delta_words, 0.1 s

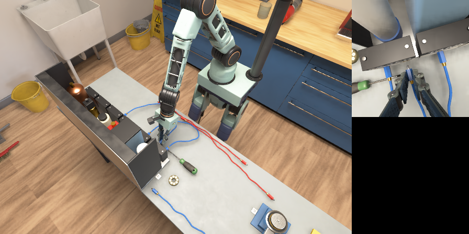R -85 908 497, -18 97 -19, -74 0 68, 13. Base. Camera 976, -2 82 57, 100 2 0

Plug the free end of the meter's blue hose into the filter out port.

R left 1 near 2 tipaway 0 close 13 B500500500
